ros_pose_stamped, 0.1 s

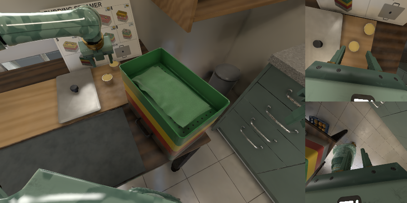R 397 -320 985, -1 0 -100, -1 -100 0, 28. L 590 332 911, 27 18 -94, 54 -84 -1, 63. Base. Head 12 55. Camera 161 15 1304, 56 12 -82, 21 -98 0
right_pose: {position: {x: 0.3969, y: -0.3202, z: 0.9851}, orientation: {x: -1.000, y: 0.006, z: 0.004, w: 0.001}}
right_gripper: {position: 0.0285}
left_pose: {position: {x: 0.5905, y: 0.3323, z: 0.9111}, orientation: {x: -0.947, y: -0.275, z: -0.160, w: 0.051}}
left_gripper: {position: 0.0625}
base: {forward: 0.0000, left: 0.0000, turn_left: 0.000}
head: {pan: 0.212, tilt: 0.959}

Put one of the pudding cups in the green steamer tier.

right_pose: {position: {x: 0.3969, y: -0.3202, z: 0.9850}, orientation: {x: -1.000, y: 0.006, z: 0.004, w: 0.001}}
left_pose: {position: {x: 0.5963, y: 0.3406, z: 0.8775}, orientation: {x: -0.946, y: -0.276, z: -0.162, w: 0.050}}
head: {pan: 0.214, tilt: 0.958}
